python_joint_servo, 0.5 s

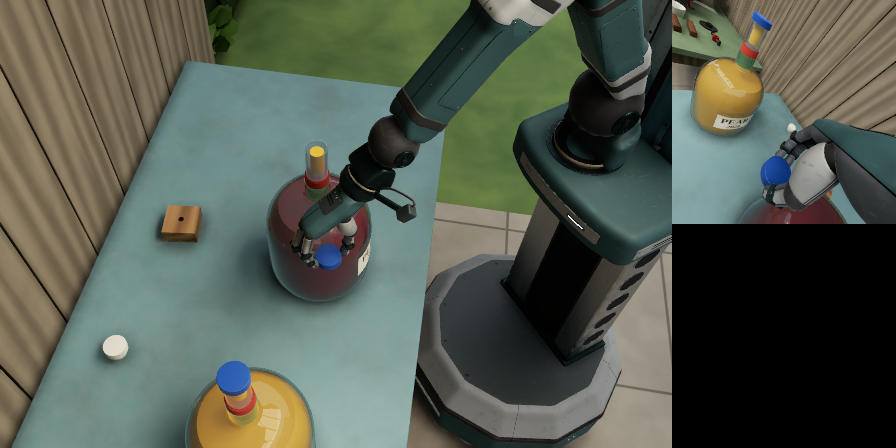R joints 6 17 126 1 6, 549 -36 255, -1 6 -100, 98 -20 -2, 37, tips 15 20 124, 24 72 125, 6 72 125. Torso joints 629. Base. Camera 822 515 1202, -27 -51 -81, -89 46 0
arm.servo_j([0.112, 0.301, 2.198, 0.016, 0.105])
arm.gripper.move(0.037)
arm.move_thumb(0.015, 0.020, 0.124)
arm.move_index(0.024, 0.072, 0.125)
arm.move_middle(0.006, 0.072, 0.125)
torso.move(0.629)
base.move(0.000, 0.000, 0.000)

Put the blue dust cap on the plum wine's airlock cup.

arm.servo_j([0.250, 0.158, 2.043, 0.320, 0.100])
arm.gripper.move(0.022)
arm.move_thumb(0.016, 0.036, 0.121)
arm.move_index(0.023, 0.064, 0.123)
arm.move_middle(0.006, 0.064, 0.123)
